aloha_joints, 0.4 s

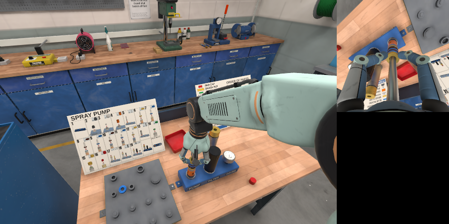R joints -17 10 107 -4 52 -32, 411 125 158, 1 0 -100, 62 78 1, 26, tips 0 -22 146, 19 11 146, -18 10 146. Torso joints 200. Base. Camera 62 213 669, 78 2 -62, 3 -100 0
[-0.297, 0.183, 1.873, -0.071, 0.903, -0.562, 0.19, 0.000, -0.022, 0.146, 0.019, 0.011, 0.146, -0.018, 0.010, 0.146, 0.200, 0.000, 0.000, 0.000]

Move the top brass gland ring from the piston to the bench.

[-0.297, 0.173, 1.864, -0.070, 0.922, -0.562, 0.08, 0.000, -0.015, 0.143, 0.009, 0.005, 0.142, -0.008, 0.005, 0.142, 0.200, 0.000, 0.000, 0.000]
